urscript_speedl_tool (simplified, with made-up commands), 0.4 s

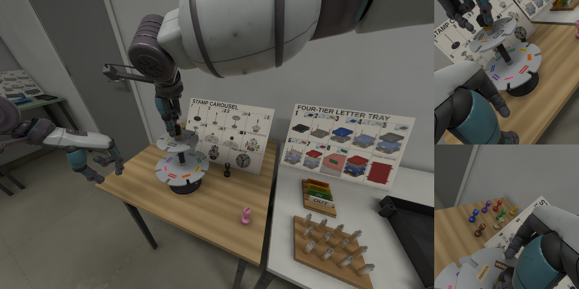R -150 232 442, 0 100 0, -12 0 99, 26, tips 21 25 153, 22 89 155, 9 54 93. L -334 329 314, 4 100 -5, -73 0 -69, 14, tips 22 -34 153, 23 -82 155, 9 -54 93. Base. Head 22 35. Camera 498, 0 57 82, 100 0 0

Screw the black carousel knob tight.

right: speedl(in_tool([0.007, 0.024, 0.002, -0.01, -0.01, 0.00]), a=5)
right: rq_move(224)
right: set_thumb([-0.001, 0.006, 0.002])
right: set_index([0.000, 0.000, 0.000])
right: set_middle([0.000, 0.000, 0.000])
left: speedl(in_tool([0.000, 0.000, 0.000, 0.00, 0.00, 0.00]), a=5)
left: rq_move(225)
left: set_thumb([0.000, 0.000, 0.000])
left: set_index([0.000, 0.000, 0.000])
left: set_middle([0.000, 0.000, 0.000])
set_base([0.000, 0.000, 0.000])
set_head([0.00, 0.00])
